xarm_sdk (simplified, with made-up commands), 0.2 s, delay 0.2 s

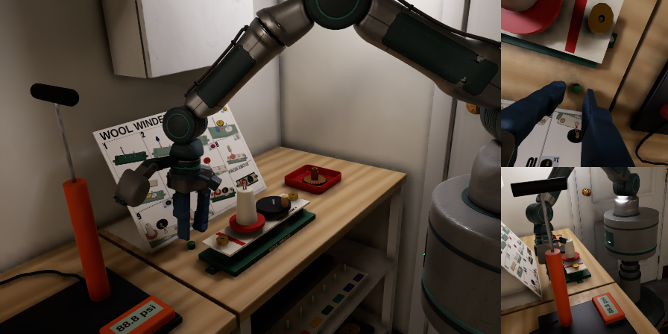R 558 412 45, 0 14 -99, -6 99 14, 32. Base. Camera -129 870 517, 66 -65 -37, -71 -70 -6
arm.set_servo_cartesian([558.0, 411.9, 45.4, 171.9, 0.5, -176.7])
arm.set_gripper_position(305)
base.move(0.0, 0.0, 0.0)

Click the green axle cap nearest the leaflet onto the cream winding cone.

arm.set_servo_cartesian([557.7, 412.6, 29.4, 171.9, 0.5, -176.7])
base.move(0.2, 0.0, 0.0)
